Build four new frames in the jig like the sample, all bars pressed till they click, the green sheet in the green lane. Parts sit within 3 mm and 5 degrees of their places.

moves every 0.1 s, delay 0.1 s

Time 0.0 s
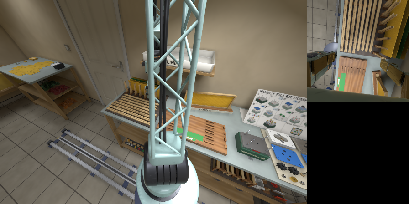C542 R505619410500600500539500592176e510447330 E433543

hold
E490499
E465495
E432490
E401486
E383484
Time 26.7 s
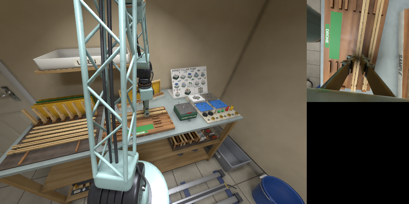C537 R489641399500600500474500597021e483455339 E394537

R500509500
R500507500
hold
hold
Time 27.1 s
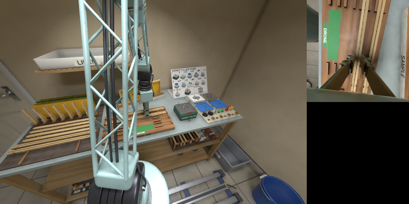C537 R489644399500600500474500597021e483457342 E394537

hold
R500500500
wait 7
R500500500500500500510
R500500500500500500504
hold
hold
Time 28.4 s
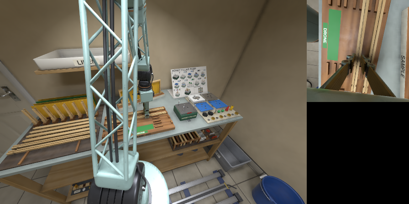C537 R489644399500600500474500597023e483457342 E394537

hold
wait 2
R499492500
R497484499
R487481494
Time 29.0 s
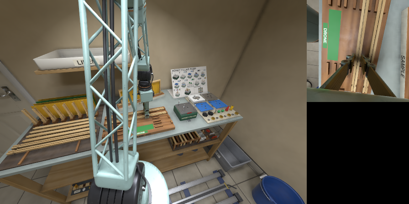C537 R489643399500600500474500597025e483456341 E394537

R475487489
R461493483
R451496479
R446499476
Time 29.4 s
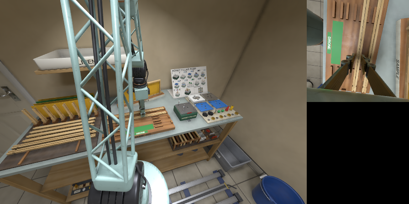C537 R482638396500600500474500597025e478453333 E394537

R445499476
R445500476
R445500476
R446501475
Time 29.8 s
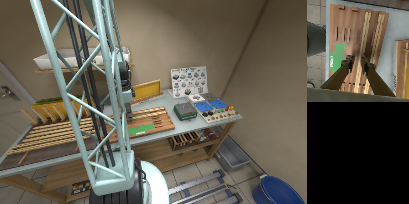C537 R457637386502600501474500597025e467451326 E394537

R446501476
R447501477
R447501477
R447502477
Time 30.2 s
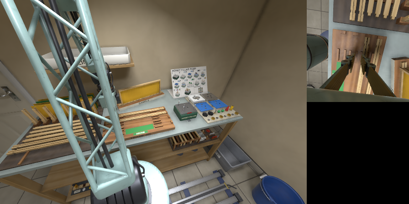C537 R435637376503600501474499597025e457450321 E394537

R447502477
R447501477
R446501476
R445502475
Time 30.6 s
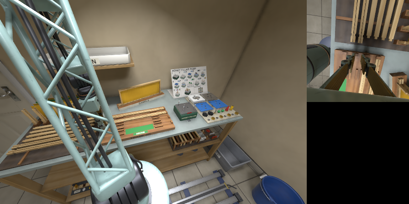C537 R413637367503600501474499597025e446451318 E394537

R444502475
R444502476
R445502476
R447502477
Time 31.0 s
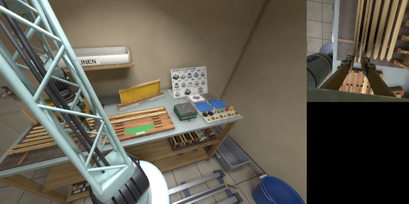C537 R391638357502600502474499597025e435453314 E394537

R450502478
R458503482
R466504485
R477506490
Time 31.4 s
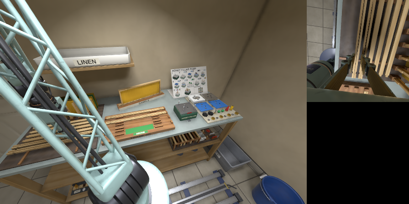C537 R371638348502600501474499597025e424455311 E394537

R485507494
R494505497
hold
R500500500
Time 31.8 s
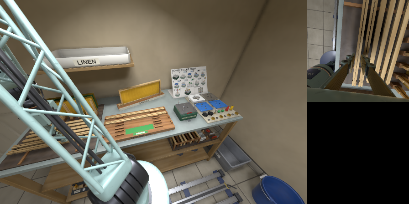C537 R364641345501600500474500597025e418457311 E394537

hold
R500501500500500500500
R500500500
hold
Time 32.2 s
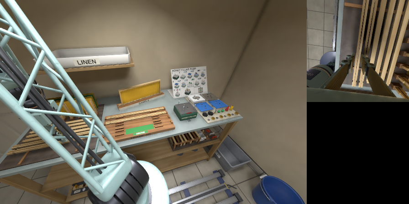C537 R363641345500600500474500597025e419457312 E394537

hold
R501505498
R501509495
R501511495
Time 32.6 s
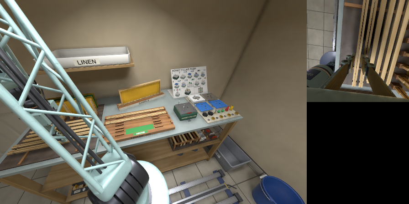C537 R364641345500600500474500597025e418458312 E394537

R501508497
R500506499
R500505499
R501503498
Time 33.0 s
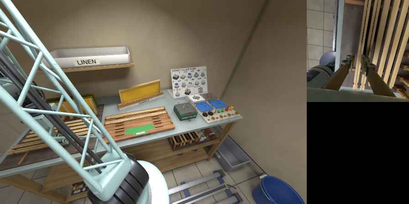C537 R364645343500600500474500597025e416459312 E394537

R501502496
R501499496
R501496499
R500495504
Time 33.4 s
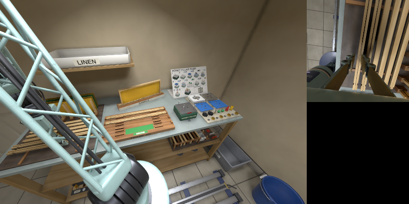C537 R364645342500600500474500597025e416459312 E394537

R498496508
R498499507
R499500503
hold
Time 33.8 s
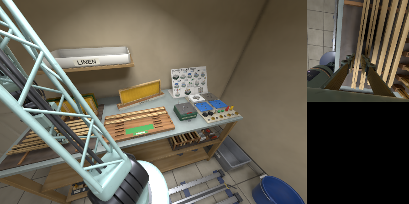C537 R364644344500600500474500597025e417458313 E394537

hold
hold
R500504500
R500508500500501500500
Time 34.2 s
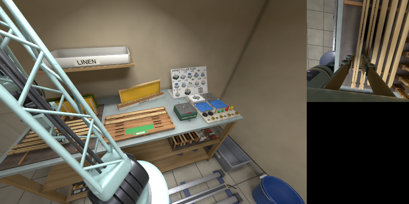C537 R364644344500600500474500597025e416458313 E394537

R499510500
R500508500
hold
R500501500
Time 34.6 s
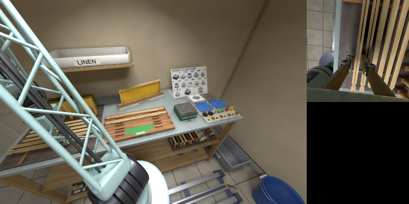C537 R364647344500600500475500597025e414460314 E394537

hold
R500500500500500500485
hold
hold
hold
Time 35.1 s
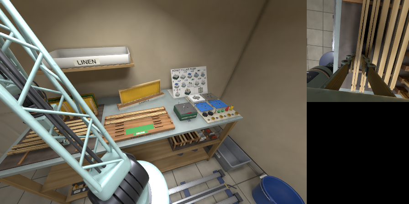C537 R364647344500600500475500597025e414460314 E394537

hold
hold
R500495500
R500486500
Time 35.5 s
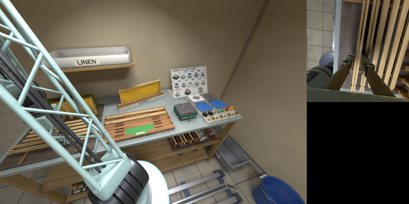C537 R364647344500600500475500597021e414460314 E394537

R500484500
R500491500
R499498500
hold
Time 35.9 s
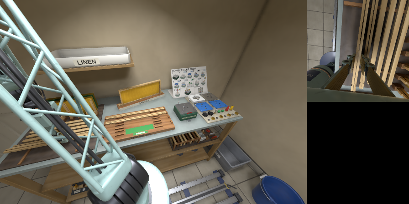C537 R364643344500600500475500597021e417458312 E394537

hold
R510495503
R521489506
R534483511
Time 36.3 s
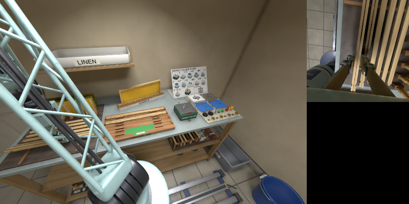C537 R366641345501600500475500597021e419458312 E394537

R542482514
R550485516
R552489517
R553494517
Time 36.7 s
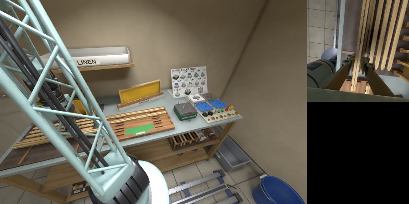C537 R384635351498600499475500597021e433452311 E394537

R554497517
R554500517
R554502517
R554502517
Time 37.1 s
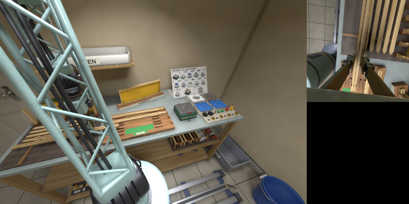C537 R403634357497600499475501597021e446449311 E394537

R554501517
R553501516
R552501516
R551502516501499496500
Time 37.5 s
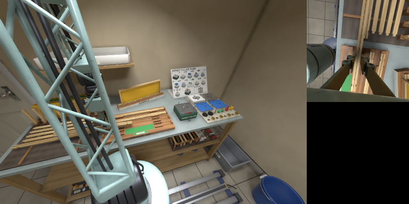C537 R427634365497600499475500597021e456448313 E394537

R552502516
R552502517
R552501517
R551502517
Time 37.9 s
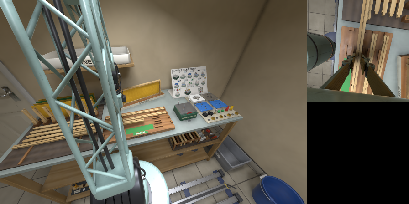C537 R446635371497600499474500597021e465448316 E394537

R551502516
R553503516
R554502516
R551503516
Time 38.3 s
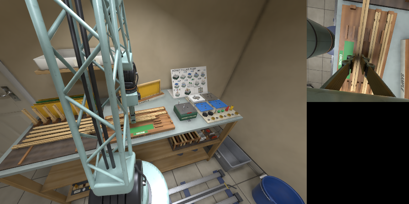C537 R470636379497600499474500597021e474448320 E394537

R546503515
R539503513
R531504510
R522505507
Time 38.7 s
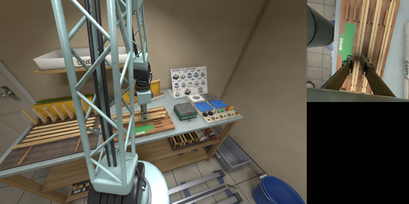C537 R487637384498600499474500597021e482450325 E394537

R514506505
R507505502
hold
hold
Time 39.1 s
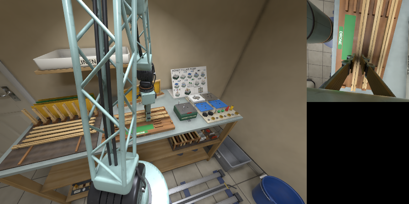C537 R492639386500600500474500597021e484451329 E394537

hold
hold
R500504501
R500508501501500500500
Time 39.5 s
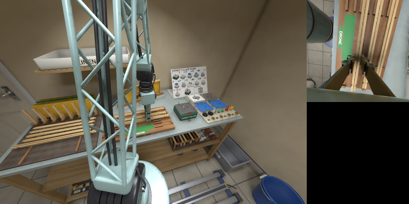C537 R492639386501600500474500597021e484451329 E394537

R500511500
R500510499
R501508500
R500506500
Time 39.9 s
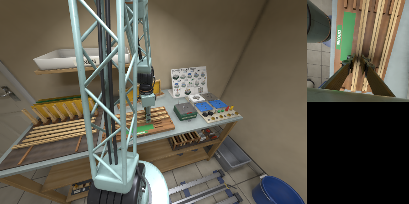C537 R492643386501600501474500597021e485453333 E394537

R500503500
hold
hold
R500501500500500500510
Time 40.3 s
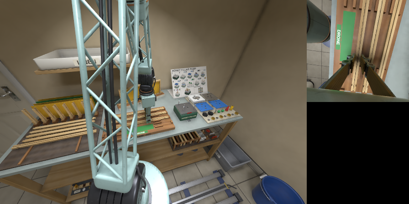C537 R492644386500600500474500597021e485453335 E394537

R500501500500500500504
hold
hold
hold
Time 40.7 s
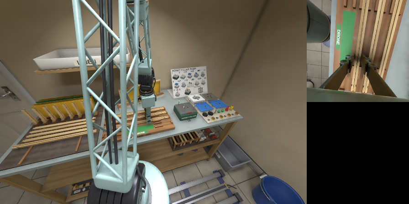C537 R492644386500600500474500597026e485454335 E394537

hold
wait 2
R500492500
R500484500
R498479500
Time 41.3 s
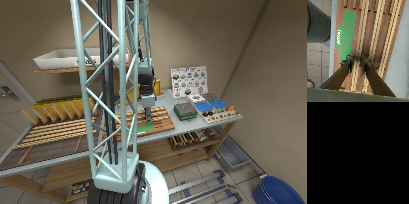C537 R492642386500600500474500597025e485453334 E394537

R497480501
R494484500
R492489500
R491494500
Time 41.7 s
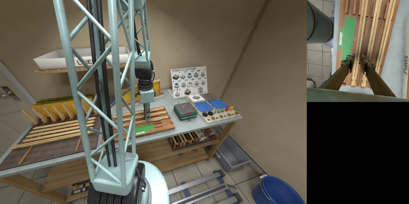C537 R491635386501600501474499597025e483450325 E394537

R493497500
R496499500
hold
hold
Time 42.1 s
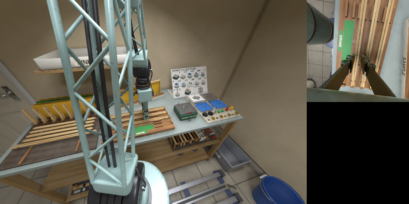C537 R488634386501600500474500597025e482449323 E394537

hold
B504500500
B511500500
B520500500
